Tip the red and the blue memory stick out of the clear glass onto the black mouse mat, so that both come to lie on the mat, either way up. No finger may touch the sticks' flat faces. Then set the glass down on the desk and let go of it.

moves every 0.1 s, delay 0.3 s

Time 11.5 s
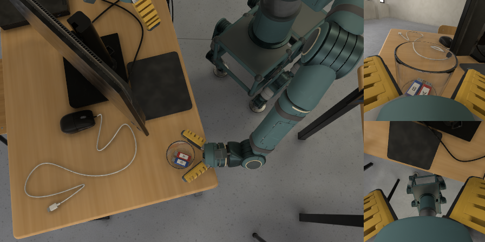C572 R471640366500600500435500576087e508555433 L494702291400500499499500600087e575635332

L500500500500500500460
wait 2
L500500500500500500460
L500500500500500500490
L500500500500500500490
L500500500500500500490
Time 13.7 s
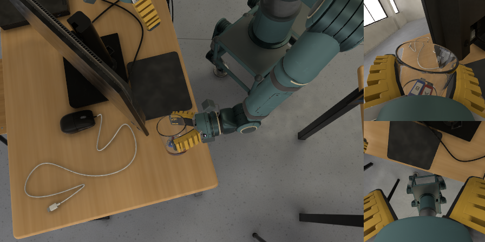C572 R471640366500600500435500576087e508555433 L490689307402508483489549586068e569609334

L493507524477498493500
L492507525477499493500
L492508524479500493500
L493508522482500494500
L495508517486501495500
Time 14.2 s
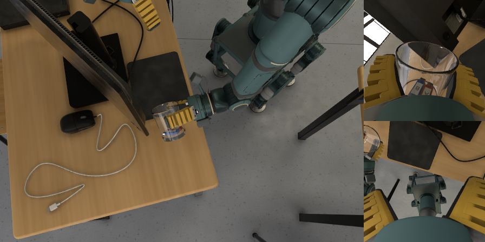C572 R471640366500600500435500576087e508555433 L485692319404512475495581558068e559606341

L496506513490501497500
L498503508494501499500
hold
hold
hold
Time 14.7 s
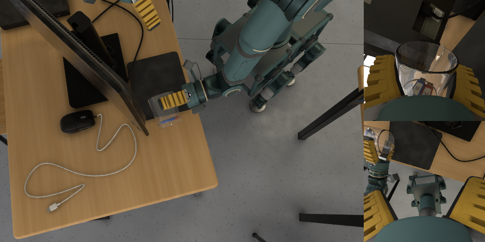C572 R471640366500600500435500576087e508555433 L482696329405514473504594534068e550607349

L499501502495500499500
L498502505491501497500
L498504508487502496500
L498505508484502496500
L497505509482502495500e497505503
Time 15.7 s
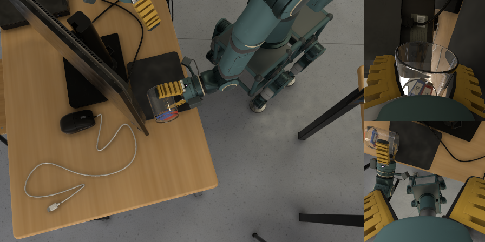C572 R471640366500600500435500576087e508555433 L480699334405514473515599499068e546610353

L499499504488502497500e496499505
L499499504489502497500e498501502
L499500503490501497500e503502496
L499500501490501497500
L500500501490502497500
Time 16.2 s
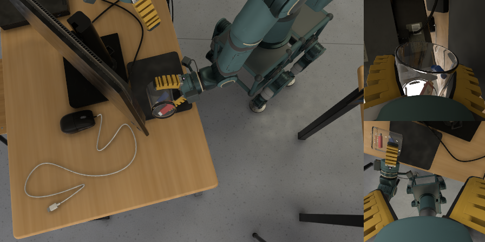C572 R471640366500600500435500576087e508555433 L479699337405514473522594473068e546610353

L500500502489502498500e500501500
L500501501490501498500e504502495
L500501499491501498500
L500500500494501498500
hold
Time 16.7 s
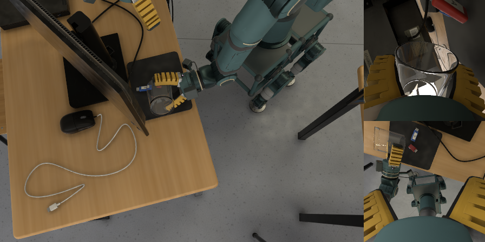C572 R471640366500600500435500576087e508555433 L479700338405514473525586455068e546611353

hold
hold
hold
hold
hold
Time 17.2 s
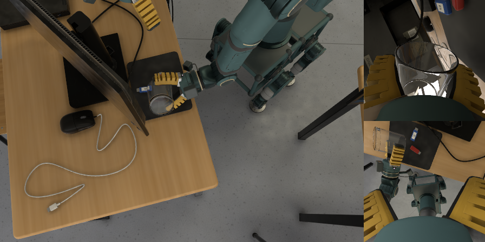C572 R471640366500600500435500576087e508555433 L479700338405514473527582449068e546611353

hold
hold
L501499493500500501500
L503499486503500501500
L506496478510499503500
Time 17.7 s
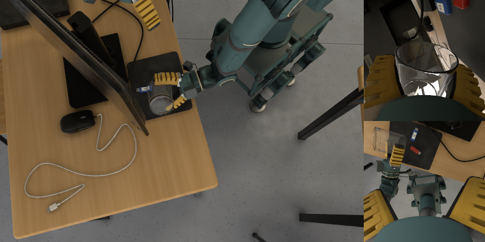C572 R471640366500600500435500576087e508555433 L479700338405514473527582449068e546611353

L507493475518498505500
L507491475524498507500
L507490476527498508500
L508490476529499509500
L507491478528499508500
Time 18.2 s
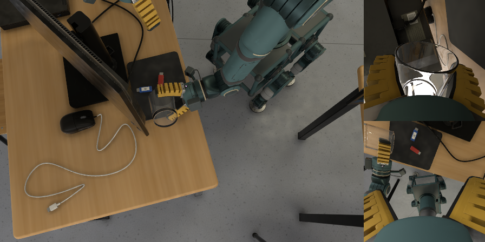C572 R471640366500600500435500576087e508555433 L482698329405514474522592467068e551611347

L507492479529499508500
L506492481529500508500
L507493480529500508500
L507494481529501508500
L506495482529501507500
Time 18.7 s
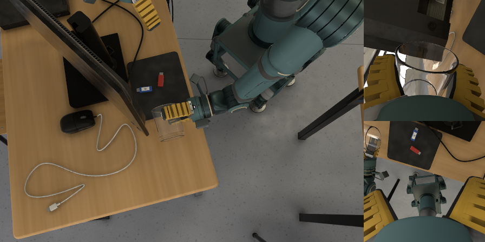C572 R471640366500600500435500576087e508555433 L486693317403511478507598520068e564610337

L505495482529501507500
L505496483529501506500
L506497484530502506500
L506498484530503506500
L506500484529503505500
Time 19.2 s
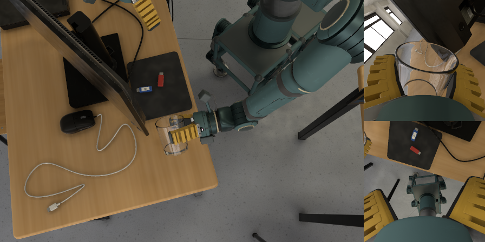C572 R471640366500600500435500576087e508555433 L489691307401507485495572569068e575613330

L505501483529503504500
L505504483529504504500
L506514481525504504500
L506523481520504503500
L505524487511502502500
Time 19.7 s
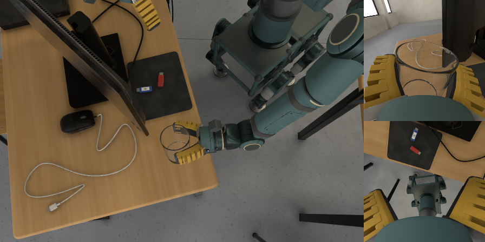C572 R471640366500600500435500576087e508555433 L492691298400503493494524597068e582619327

L502519495
L500512499
L500507500500500500500
L500503500
hold
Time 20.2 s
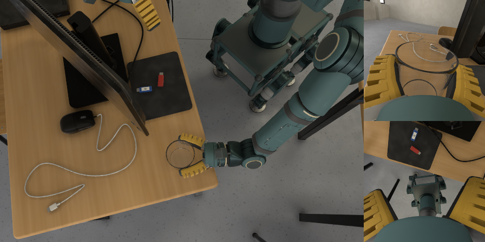C572 R471640366500600500435500576087e508555433 L494701291400499499499500600068e582635329

hold
L500500500
hold
hold
hold
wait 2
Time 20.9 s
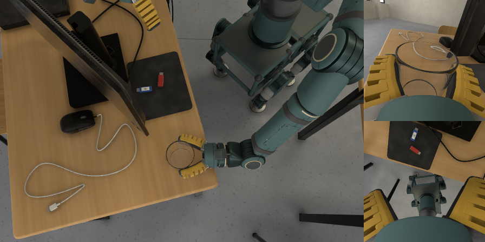C572 R471640366500600500435500576087e508555433 L494702291400500499499500600068e581637330

hold
hold
L500500500500500500517
hold
hold
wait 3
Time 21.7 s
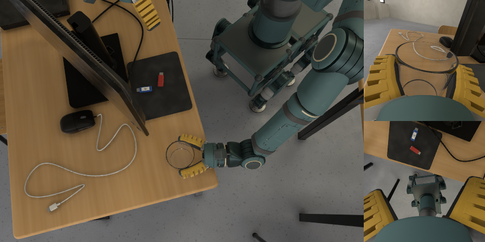C572 R471640366500600500435500576087e508555433 L494702291400500499499500600068e581637330

L501500500
L506500500
L513500500
L523497500500500499500
L532492499500500497500
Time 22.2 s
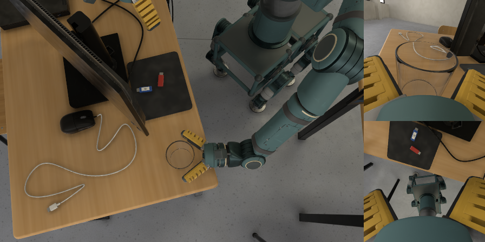C572 R471640366500600500435500576087e508555433 L495702291400500499499500600087e582637330

L536485499500500492500
L536480500500500488500
L531476500500501488500
L525476500500501490500
L514481500500501494500
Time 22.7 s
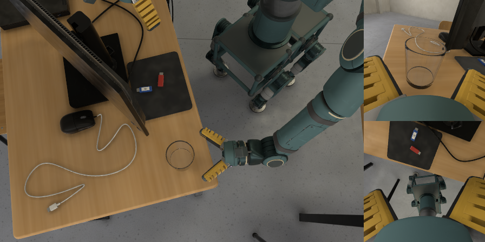C572 R471640366500600500435500576087e508555433 L510698291400508498498500600087e590626325

L508487500500500497500
L503494500
hold
hold
hold
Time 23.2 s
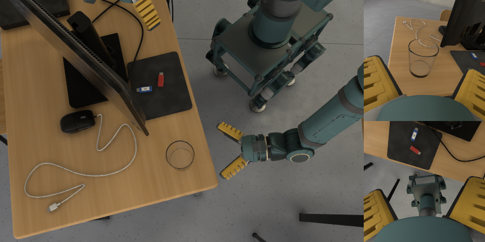C572 R471640366500600500435500576087e508555433 L519688291402520498498500600087e597605323

hold
hold
L500500500
hold
hold
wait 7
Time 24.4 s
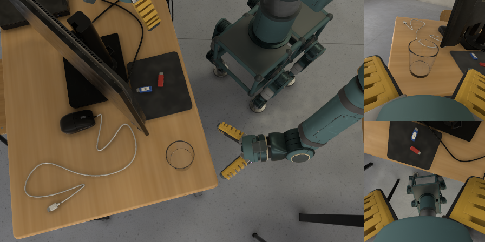C572 R471640366500600500435500576087e508555433 L519688291402520498498500600087e597605323

hold
hold
hold
hold
hold
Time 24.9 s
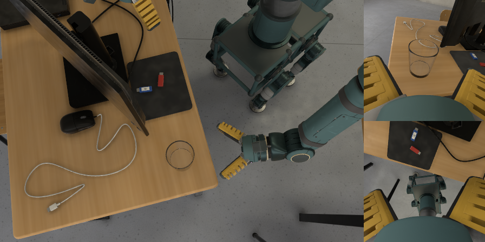C572 R471640366500600500435500576087e508555433 L519688291402520498498500600087e597605323

done
